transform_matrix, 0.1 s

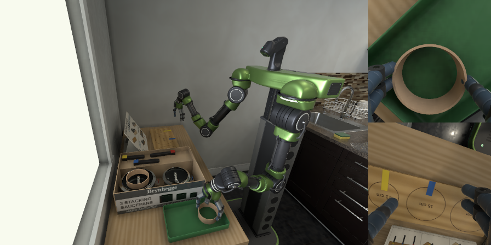R 419 -558 213, 0 0 -100, -38 93 0, 90, tips 0 -54 145, 12 53 147, -12 53 147. L 447 253 39, 10 10 -99, 71 -71 0, 91, tips 0 55 146, 12 -53 147, -12 -54 147. Base. Camera 730 784 768, -24 -88 -40, -97 25 3
right matrix: -0.926 -0.376 -0.001 0.419 -0.376 0.926 0.003 -0.558 0.000 0.004 -1.000 0.213; gripper: 0.090; thumb: 0.000 -0.054 0.145; index: 0.012 0.053 0.147; middle: -0.012 0.053 0.147
left matrix: 0.701 0.706 0.101 0.447 0.699 -0.708 0.101 0.253 0.143 0.000 -0.990 0.039; gripper: 0.091; thumb: 0.000 0.055 0.146; index: 0.012 -0.053 0.147; middle: -0.012 -0.054 0.147
base: 0.000 0.000 0.000

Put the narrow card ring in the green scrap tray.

right matrix: -0.926 -0.376 -0.002 0.419 -0.376 0.926 0.004 -0.558 0.000 0.004 -1.000 0.213; index: 0.012 0.053 0.146; middle: -0.012 0.053 0.146
left matrix: 0.701 0.706 0.104 0.447 0.699 -0.708 0.101 0.253 0.145 0.002 -0.989 0.036; gripper: 0.076; thumb: 0.000 0.043 0.147; index: 0.012 -0.040 0.147; middle: -0.012 -0.050 0.147
